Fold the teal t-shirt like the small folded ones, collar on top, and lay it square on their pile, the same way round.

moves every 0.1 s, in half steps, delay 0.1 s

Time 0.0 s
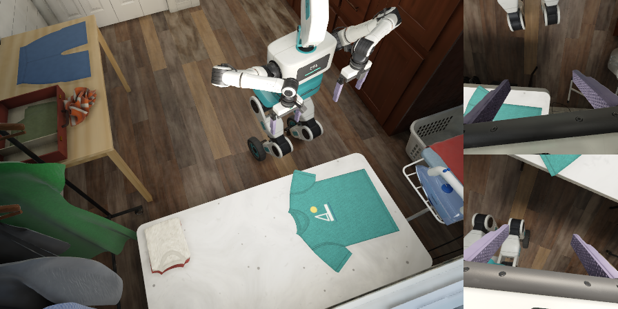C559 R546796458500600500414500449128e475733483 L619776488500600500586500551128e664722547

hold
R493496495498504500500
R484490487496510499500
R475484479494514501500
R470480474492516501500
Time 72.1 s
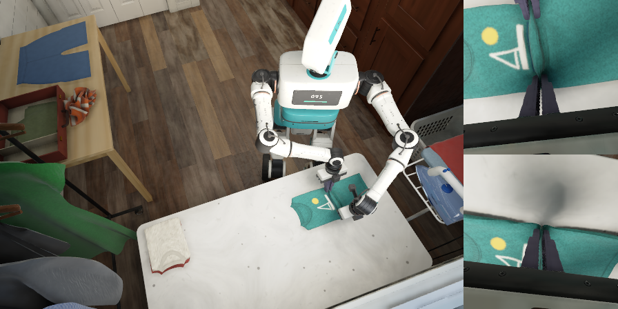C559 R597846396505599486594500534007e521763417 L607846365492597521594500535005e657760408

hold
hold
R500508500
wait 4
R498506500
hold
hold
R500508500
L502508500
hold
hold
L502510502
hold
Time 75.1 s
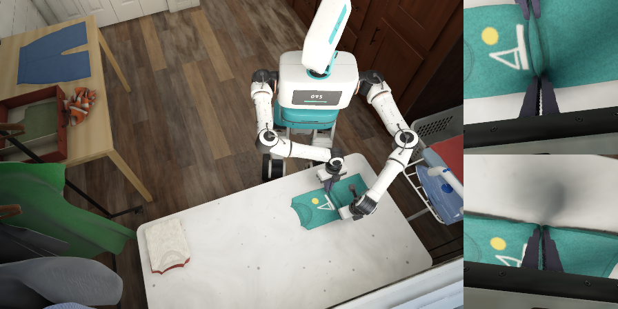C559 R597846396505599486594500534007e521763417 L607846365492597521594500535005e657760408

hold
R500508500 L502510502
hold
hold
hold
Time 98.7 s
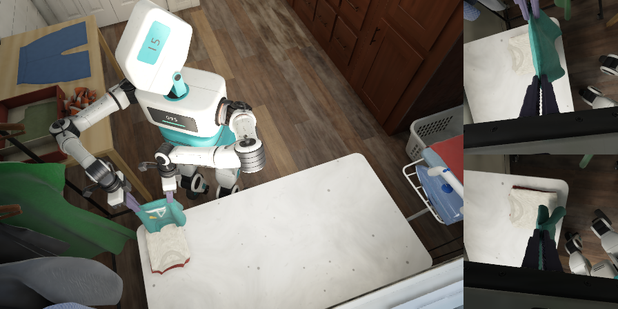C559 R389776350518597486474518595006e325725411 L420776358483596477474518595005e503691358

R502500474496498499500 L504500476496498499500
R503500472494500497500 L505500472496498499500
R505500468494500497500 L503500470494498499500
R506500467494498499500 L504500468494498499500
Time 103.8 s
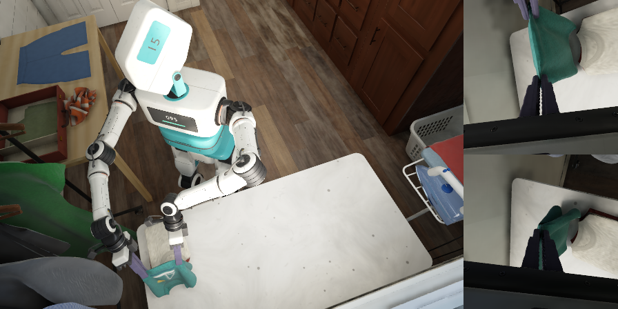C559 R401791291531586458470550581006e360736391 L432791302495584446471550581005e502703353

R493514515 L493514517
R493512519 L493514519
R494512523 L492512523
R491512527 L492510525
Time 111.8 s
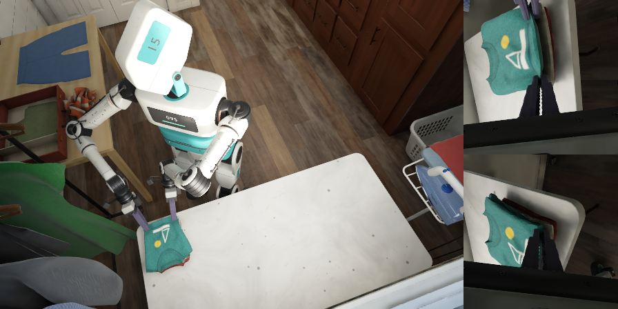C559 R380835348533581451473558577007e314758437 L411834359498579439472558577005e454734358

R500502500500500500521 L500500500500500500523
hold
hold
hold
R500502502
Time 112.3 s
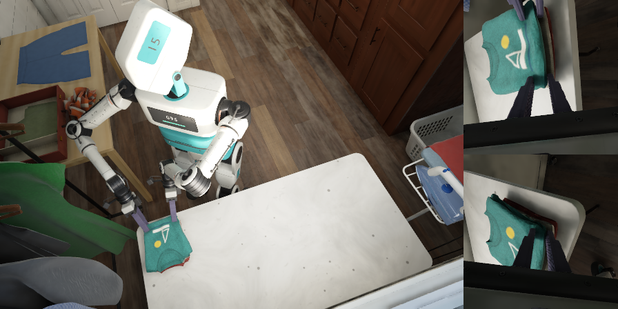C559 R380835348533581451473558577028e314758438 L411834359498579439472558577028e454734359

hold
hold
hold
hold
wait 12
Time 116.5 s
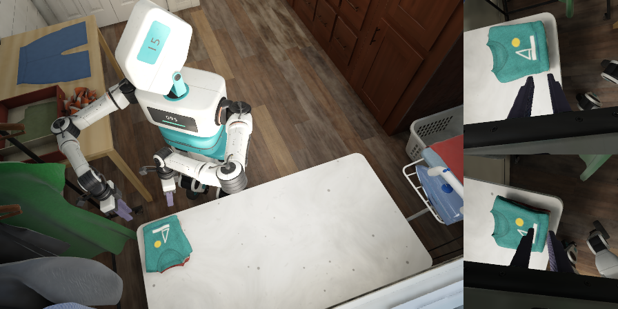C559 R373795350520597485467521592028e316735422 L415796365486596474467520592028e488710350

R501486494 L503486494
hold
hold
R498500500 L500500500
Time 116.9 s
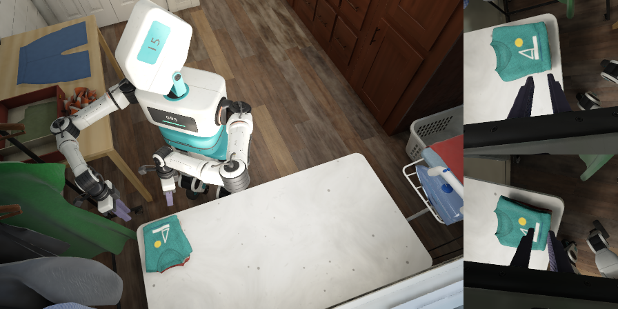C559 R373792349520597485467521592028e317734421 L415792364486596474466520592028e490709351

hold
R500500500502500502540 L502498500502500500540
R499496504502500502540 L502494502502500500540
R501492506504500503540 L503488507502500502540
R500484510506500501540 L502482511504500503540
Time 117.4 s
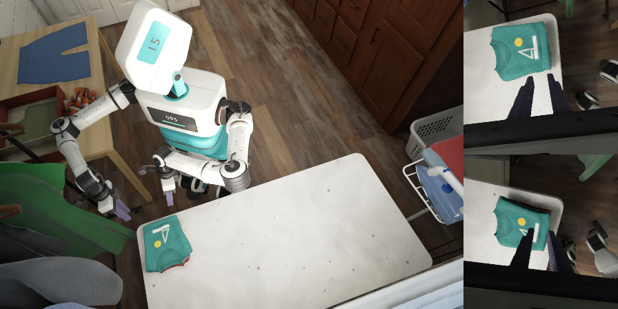C559 R373792349519597486466520592028e317734420 L415792365486596475466519592028e491709351

R502478514506500501540 L504478513506500503540
R503474517506500503540 L504474515506500501540
R505474517506500503540 L503472517506500501540
R504476515508500501540e503480492 L503474517506500503540
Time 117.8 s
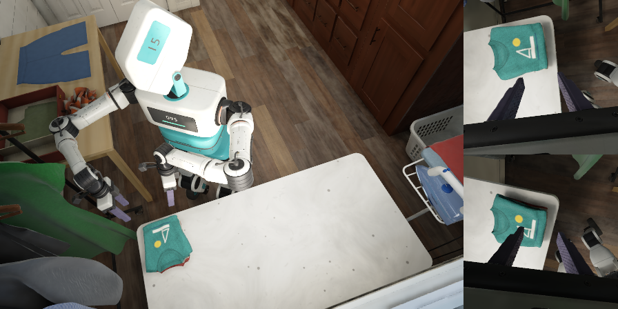C559 R373787352518598490466516593068e318731419 L416787367484596478466516593069e493707351

R504478515508500501540e505480495 L504478515506500503537e508494503
R502482511506500503522 L502484511506500501500e510490504
R501486508 L501488508504500501500
R501492504 L499492504502500500500
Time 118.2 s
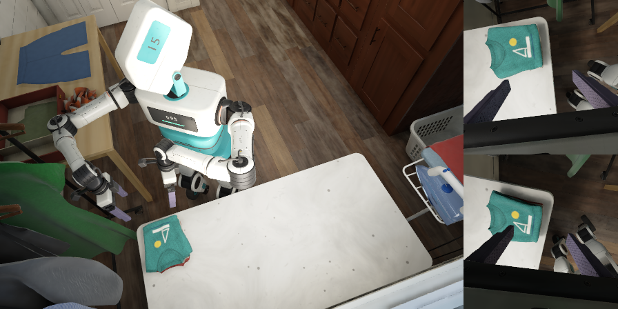C559 R374782355516599495466511593108e318727418 L417782371483597482466511593128e496705352

hold
hold
hold
hold
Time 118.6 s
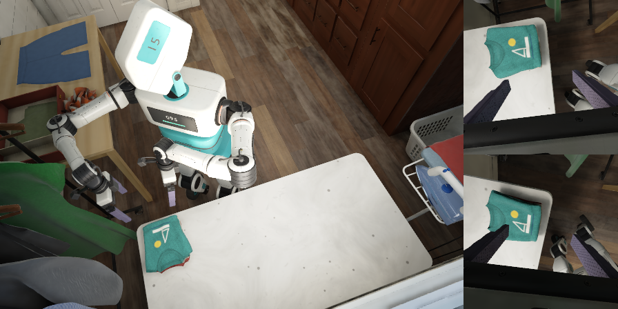C559 R374781356516599495466510593128e318727418 L417781371482597483466510593128e496704352

hold
hold
hold
hold
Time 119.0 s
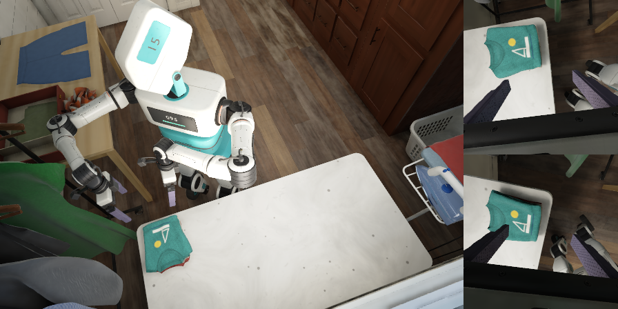C559 R374781356516599495466510593128e318727418 L417781371483597483466510593128e496704352

hold
hold
hold
hold
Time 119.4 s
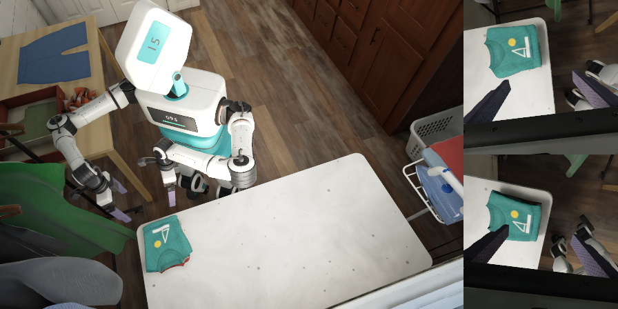C559 R374781356516599495466510593128e318727418 L417781371483597483466510593128e496704352

done
